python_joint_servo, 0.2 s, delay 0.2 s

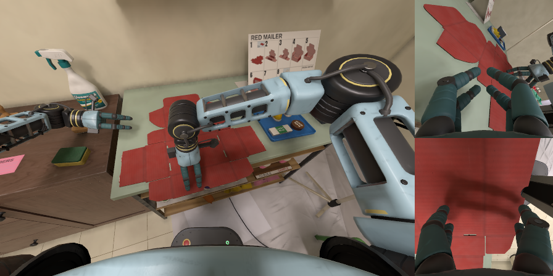R joints 104 9 -103 107 -79 73 80, 337 82 32, -1 2 -100, -96 -26 0, 112, tips 19 -66 131, 19 66 131, -19 66 131, -19 -66 131. L joints 96 68 -120 71 -4 73 -152, 513 332 64, 17 -94 -31, -63 -34 70, 9, tips 19 12 131, 19 -13 131, -19 -13 130, -19 12 131. Torso joints 584. Base. Head -1 52. Camera 124 38 466, 62 -4 -79, -2 -100 3
right.servo_j([1.815, 0.164, -1.794, 1.872, -1.385, 1.275, 1.390])
right.gripper.move(0.112)
right.move_thumb(0.019, -0.066, 0.131)
right.move_index(0.019, 0.066, 0.131)
right.move_middle(-0.019, 0.066, 0.131)
right.move_ring(-0.019, -0.066, 0.131)
left.servo_j([1.667, 1.194, -2.090, 1.242, -0.078, 1.282, -2.646])
left.gripper.move(0.009)
left.move_thumb(0.019, 0.012, 0.131)
left.move_index(0.019, -0.013, 0.131)
left.move_middle(-0.019, -0.013, 0.130)
left.move_ring(-0.019, 0.012, 0.131)
torso.move(0.584)
base.move(0.000, 0.000, 0.000)
head.move(-0.021, 0.908)

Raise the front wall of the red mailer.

right.servo_j([1.894, 0.146, -1.874, 2.067, -1.663, 1.157, 1.682])
left.servo_j([1.566, 1.118, -2.070, 1.140, 0.021, 1.317, -2.766])
left.gripper.move(0.007)
left.move_thumb(0.019, 0.012, 0.132)
left.move_index(0.019, -0.012, 0.131)
left.move_middle(-0.019, -0.012, 0.131)
left.move_ring(-0.019, 0.013, 0.131)
